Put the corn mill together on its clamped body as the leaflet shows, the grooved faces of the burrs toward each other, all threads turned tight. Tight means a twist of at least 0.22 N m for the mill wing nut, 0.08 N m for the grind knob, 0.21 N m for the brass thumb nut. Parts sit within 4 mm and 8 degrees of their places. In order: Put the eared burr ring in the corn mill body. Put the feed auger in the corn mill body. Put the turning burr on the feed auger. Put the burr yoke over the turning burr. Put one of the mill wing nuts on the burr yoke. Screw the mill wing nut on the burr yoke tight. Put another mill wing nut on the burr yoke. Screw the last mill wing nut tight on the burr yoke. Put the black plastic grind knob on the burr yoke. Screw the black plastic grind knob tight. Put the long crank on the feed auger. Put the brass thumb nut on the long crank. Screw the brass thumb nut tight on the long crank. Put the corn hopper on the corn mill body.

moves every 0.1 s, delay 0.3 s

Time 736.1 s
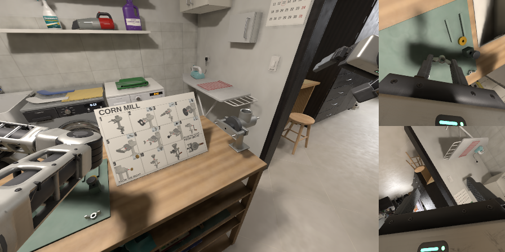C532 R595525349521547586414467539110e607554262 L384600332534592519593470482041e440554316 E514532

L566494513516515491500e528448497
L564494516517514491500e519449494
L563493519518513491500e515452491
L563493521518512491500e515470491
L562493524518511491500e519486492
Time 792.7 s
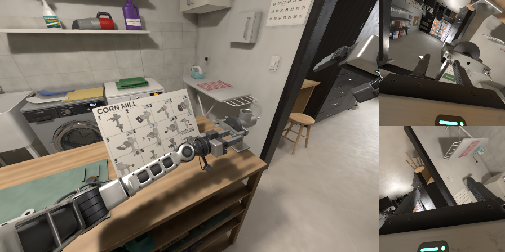C532 R595525349521547586414467539110e607554262 L541581365589500547455521587054e435589296 E514532

L500506485
L492504493
L490505505
L491508514
L490510519500499501500e489484516
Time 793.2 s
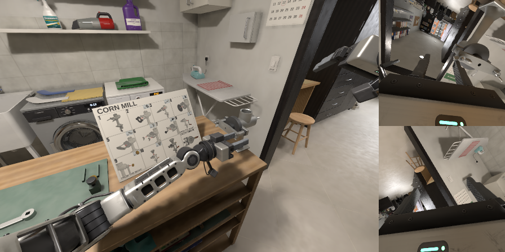C532 R595525349521547586414467539110e607555262 L542582358589500546455521587054e436595290 E514532

L489510519e502500500
L491509516500500500500e512511491
L495506510500501499500e510508493
Le504503498
hold
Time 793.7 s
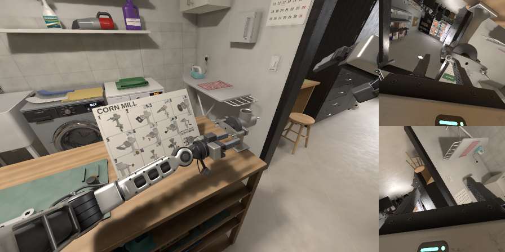C532 R595525349521547586414467539110e607555262 L537586366588500547454521586054e434592293 E514532

hold
L505500504502500501500
L509499506505500502500
L511499506505500503500
L509500505504499503500
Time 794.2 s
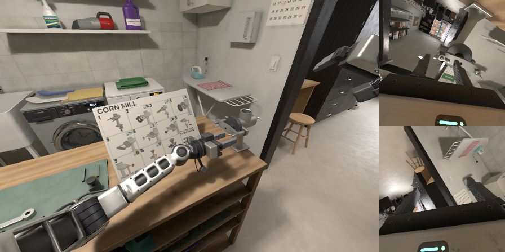C532 R595525349521547586414467539110e607554262 L536587368589500547455521587054e436592293 E514532

hold
L502501500501500500460
L500500500500500500460
L500501501500500500460
L500501501500500500500
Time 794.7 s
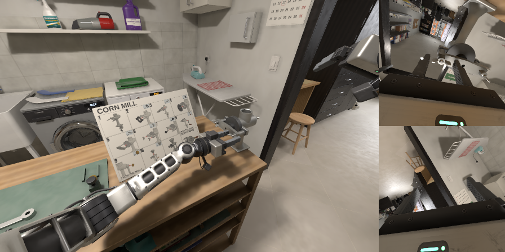C532 R595525349521547586414467539110e607554262 L541587370588500547453513587052e441592294 E514532

L500501501503500502500
L500501501520500511500
L500500501539499520500
L500500501548499525500
L500500501550499527500
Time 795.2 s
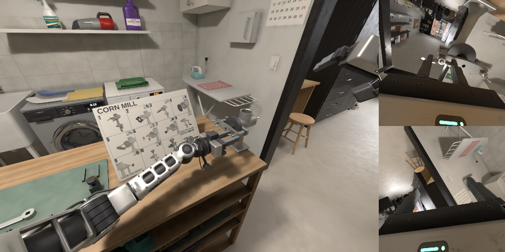C532 R595525349521547586414467539110e607554263 L541587370588499547454507588041e441592293 E514532

L500500501551499527500
L500500501548499525500
L500500501531499516500
hold
L500499500503500501500
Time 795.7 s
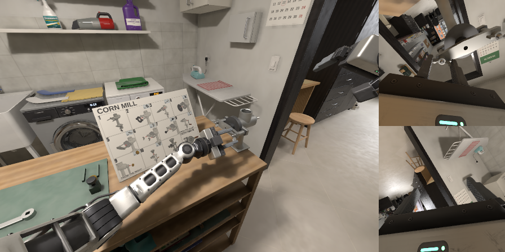C532 R595525349521547586414467539110e607554262 L541587370588500547471421555042e443594292 E514532

hold
hold
hold
hold
L500500500500500500516
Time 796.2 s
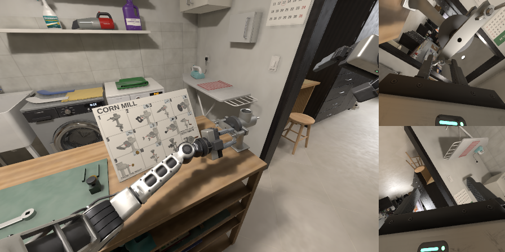C532 R595525349521547586414467539110e607554262 L541587370588499547479410538040e444594291 E514532

hold
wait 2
L497500498
L493500496
L487500493
L482500490e477503494
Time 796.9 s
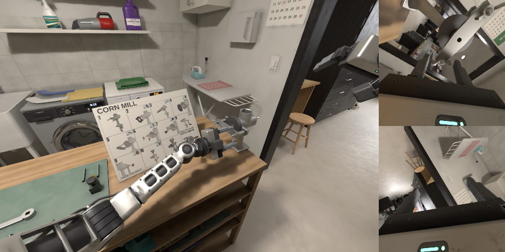C532 R595525349521547586414467539110e607554262 L541587370588499547479410538056e443594291 E514532

L480501489e476502494
L484500491
L490500494
hold
hold
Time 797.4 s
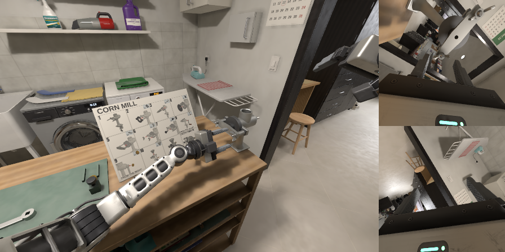C532 R595525349521547586414467539110e607555262 L533587366588500547479410539056e433596288 E514532

hold
L492500496
L481500491499500500500
L470501487492500500500
L464501486484500499500
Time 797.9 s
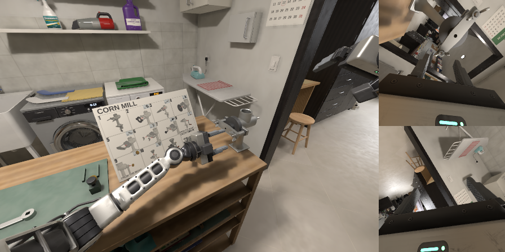C532 R595525349521547586414467539110e607555262 L531587365588499547479410538056e431596287 E514532

L463501488475498498500e467496489
L465502490468497498497e476498488
L466502492464495498500
L465502493463493497500
L465503493464491497500
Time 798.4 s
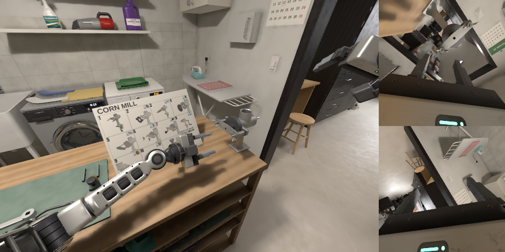C532 R595525349521547586414467539110e607554262 L514587358588511547477424561056e414594282 E514532

L465503492464490497500
L466502492465488497500
L466502492465486498500
L467502493466484498500
L467501493467483498500
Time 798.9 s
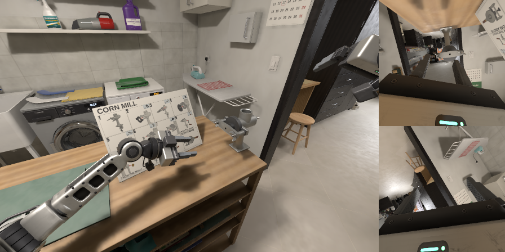C532 R595525349521547586414467539110e607554262 L495589354582537544462478590053e403590278 E514532

L467501493468481498500
L468501492469480498500
L468502492470479498500
L468502492470477499500
L468502493471476500500e491490500
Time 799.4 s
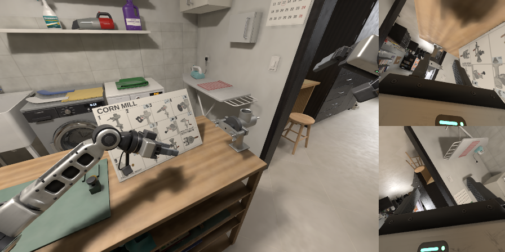C532 R595525349521547586414467539110e607554262 L477589350571560538436531570053e395583277 E514532

L468501493473475500497e492491500
L469501492474474501500
L468501492475472502500
L468500493476471502500
L469501493478471502500
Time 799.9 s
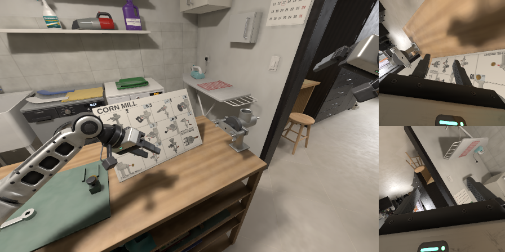C532 R595525349521547586414467539110e607554262 L460590346556577530418555514050e390578277 E514532

L469500493479470503500
L469500492480469503500
L469500492482468504500
L469501492483467505500
L469500493484467505500e487478497
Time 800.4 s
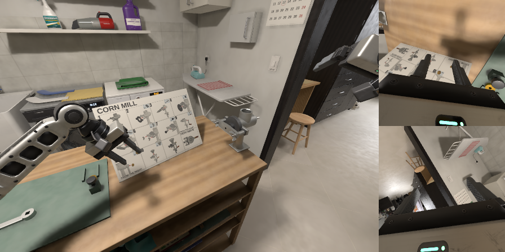C532 R595525349521547586414467539110e607554262 L443590342539590521426544448050e385571276 E514532

L469499493485467506500e484470496
L469499492487466507500e486471495
L469500492488465507497e489475495
L470501492489465508500e492480497
L471502493491466509500e493481497
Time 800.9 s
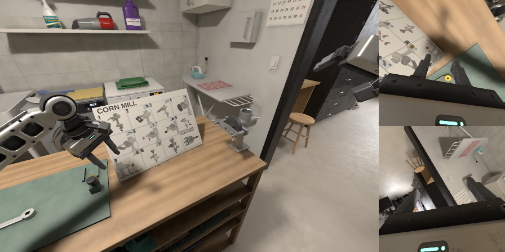C532 R595525349521547586414467539110e607554262 L427590338520597511470517406050e378560274 E514532

L476506494493471508500e494484496
L481511495495477506500
L488517497498486504500
L493521499
L498515499
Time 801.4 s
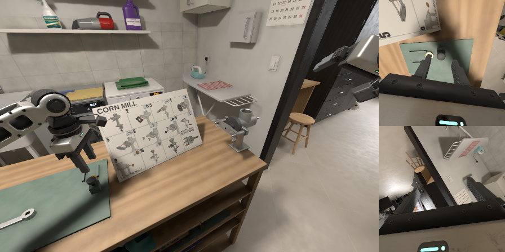C532 R595525349521547586414467539110e607554262 L412592334502600501527500404047e375551272 E514532

hold
hold
hold
L500508500
L500517500
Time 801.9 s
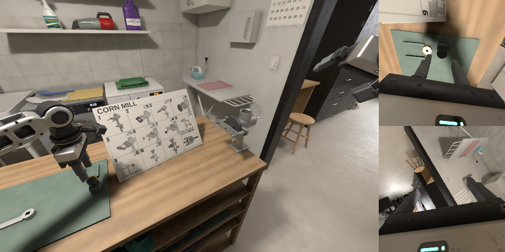C532 R595525349521547586414467539110e607554262 L410599333500600500535500406047e374551271 E514532

L500523500
L500523500
L500521500
L500518500500501500500
L500511500
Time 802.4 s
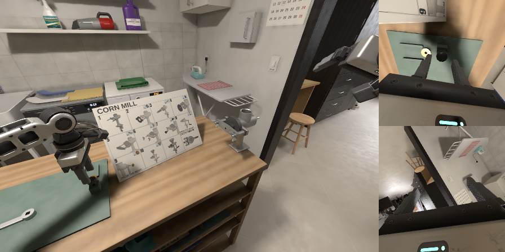C532 R595525349521547586414467539110e607554262 L410606333500600500535500406047e375553270 E514532

hold
hold
hold
L500499500500500500460
L500500500500500500460
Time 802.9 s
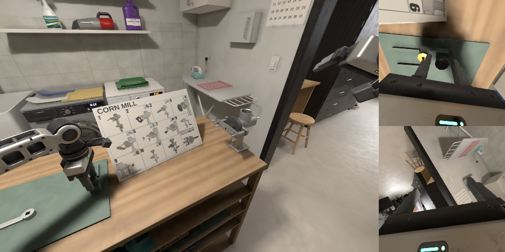C532 R595525349521547586414467539110e607554262 L410612333500600500534500406047e375555270 E514532

L500500500500500500470
hold
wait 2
L500491500
L500480501
L504468501
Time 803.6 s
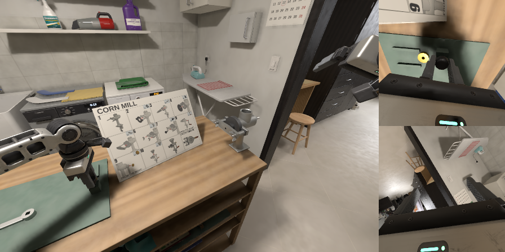C532 R595525349521547586414467539110e607554262 L410612333500600500534500406028e375555270 E514532

L510464501500501498500
L528470504505507491500
L547481508510515483500
L559491509514518480500
L564496511516518480500
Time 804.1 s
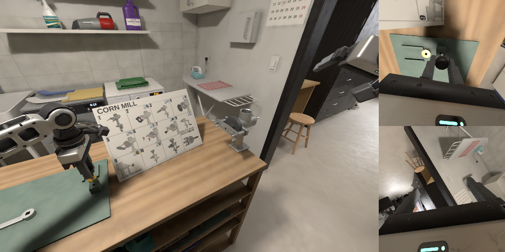C532 R595525349521547586414467539110e607554262 L415597334505600503530501405028e375553272 E514532

L566497512518517480500
L566497514519516480500
L565496517520515480500
L564496520521513481500
L562495524521511481500
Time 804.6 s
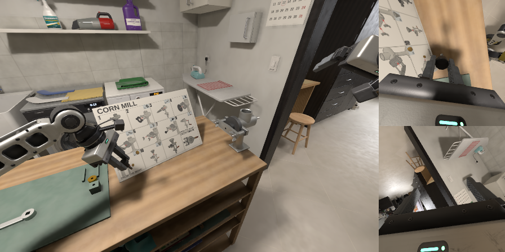C532 R595525349521547586414467539110e607554262 L448594340543587523503524403028e380565274 E514532

L560494526521509481500
L558494529521507481500
L557494531520505481500
L556494532519503480500
L555494533518501480500
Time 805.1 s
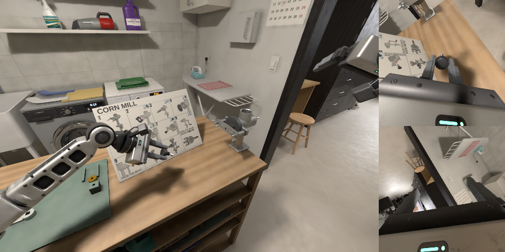C532 R595525349521547586414467539110e607554262 L481591353574555538499558419028e397584278 E514532

L554495532516500479500
L552495531515500480500
L547497528511500485500
L541498524506499490500
L532499518
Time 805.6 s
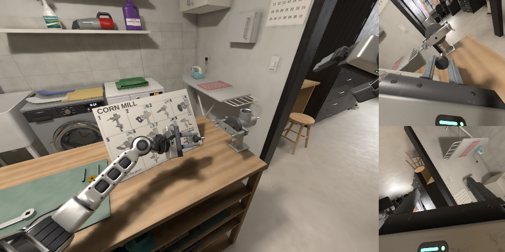C532 R595525349521547586414467539110e607554262 L509588369588511546522577440028e424597284 E514532

L523501512501499499500
L512501506
hold
hold
hold
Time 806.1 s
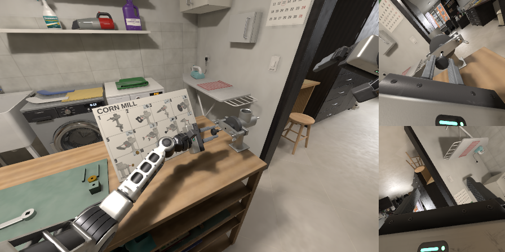C532 R595525349521547586414467539110e607554262 L524587378588500547529578445028e441596289 E514532

hold
L500501500
L499501501
hold
L500500500
hold
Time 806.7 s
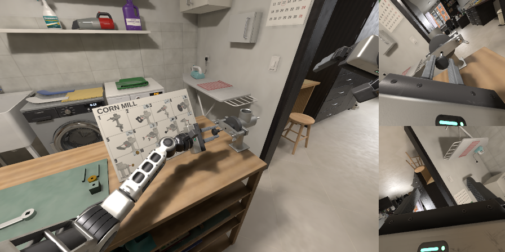C532 R595525349521547586414467539110e607554262 L524587378588500547529578445028e441596289 E514532

hold
L501500500
L503500502
L505500503
L506500502
L505500502500499500500
L505500502
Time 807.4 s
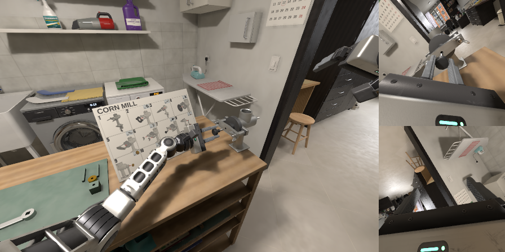C532 R595525349521547586414467539110e607554262 L525587378588500547529578445028e443595290 E514532

L505500503
L506500503
L505500503
L505500502
L505500503
